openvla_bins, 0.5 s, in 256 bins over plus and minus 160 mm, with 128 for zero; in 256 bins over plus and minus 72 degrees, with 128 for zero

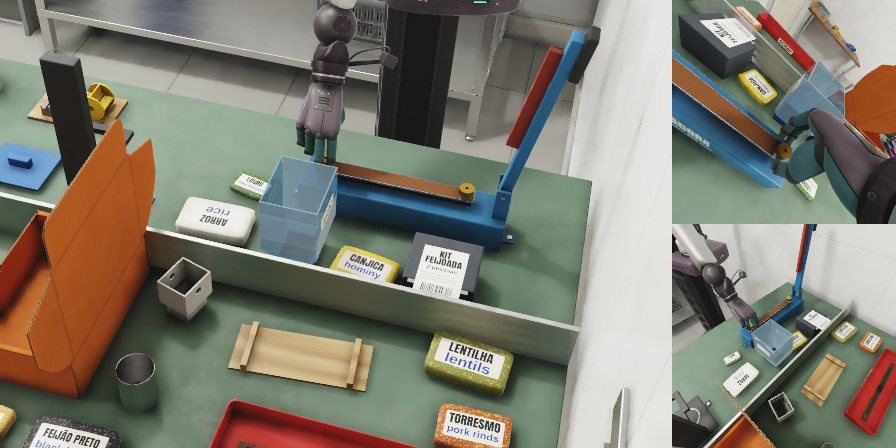R -14 -119 1714, -4 70 71, -17 69 -70, 29, tips 15 25 124, 23 69 125, 6 69 125, -10 40 66, -22 39 59. Base. Camera 2055, 4 -70 -71

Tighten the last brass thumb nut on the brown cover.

128 129 128 132 59 58 79 128 128 128 128 128 128 129 128 128 128 128 128 128 128 128 128 128 128
